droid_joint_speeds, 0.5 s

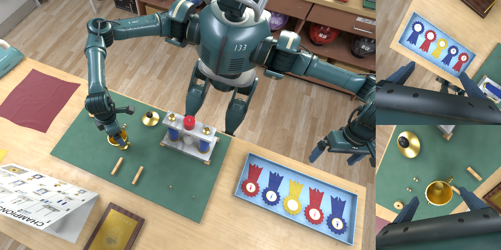R joints 107 43 -106 80 -76 87 -106, 536 -267 165, -1 1 -100, 62 78 1, 100. L joints 115 84 -83 104 -87 111 -140, 383 462 295, 20 7 -98, 34 -94 1, 110. Torso joints 403. Base. Camera 771 136 984, -41 -18 -90, -41 91 1

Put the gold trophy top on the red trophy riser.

[-0.01, -0.02, -0.06, -0.05, 0.00, -0.05, -0.07, 0.09, 0.00, 0.00, 0.00, 0.00, 0.00, 0.00, 0.00, 0.00, 0.002, 0.000, 0.000, 0.000]
